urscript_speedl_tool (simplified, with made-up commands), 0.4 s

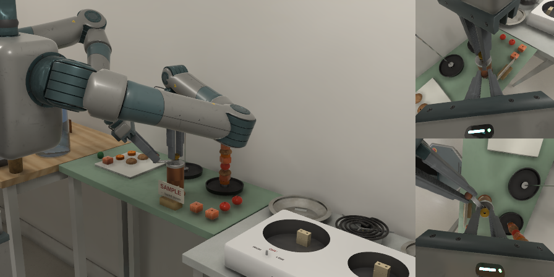R -94 601 1613, 0 100 0, 64 0 77, 26. L -161 608 1601, 66 74 11, 17 0 -99, 19. Camera 746, 1 32 95, 100 -2 0

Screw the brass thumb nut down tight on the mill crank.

right: speedl(in_tool([0.001, -0.001, 0.001, 0.00, 0.01, -2.04]), a=5)
right: rq_move(174)
left: speedl(in_tool([0.000, 0.000, 0.000, 0.00, 0.00, 0.00]), a=5)
left: rq_move(255)
